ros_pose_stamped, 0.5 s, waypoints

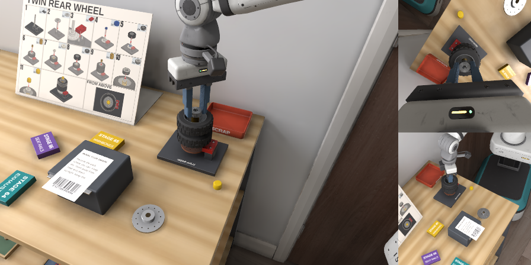R 630 -205 137, 0 0 -100, 81 58 0, 26. Camera 553 304 492, 10 -77 -63, -99 -17 4
pose: {position: {x: 0.6302, y: -0.2049, z: 0.1371}, orientation: {x: 0.457, y: 0.889, z: 0.000, w: 0.001}}
gripper: {position: 0.0262}

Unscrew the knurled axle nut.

pose: {position: {x: 0.6314, y: -0.2046, z: 0.1370}, orientation: {x: -0.081, y: 0.997, z: 0.001, w: 0.003}}
gripper: {position: 0.0000}
